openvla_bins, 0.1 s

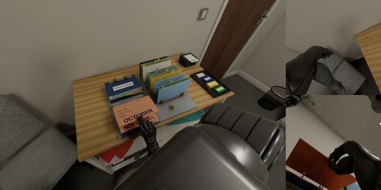R -16 130 624, -40 -83 39, 5 -44 -90, 0, tips 16 41 124, 25 54 125, 7 53 125, -10 43 56, -22 42 51. L -465 -39 320, 0 64 77, 62 61 -50, 96, tips 15 12 123, 21 -106 124, 4 -106 125, -13 -107 122, -28 -104 102. Base. Head -38 50. Camera 662, 0 -64 -77

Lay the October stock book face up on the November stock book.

128 129 130 130 128 128 0 128 128 128 128 128 128 128 128 128 128 128 128 128 128 128 128 128 128 128 128 128 255 128 128 128 128 128 128 128 128 128 128 128 128 128 128 128 128 128 128 128 128
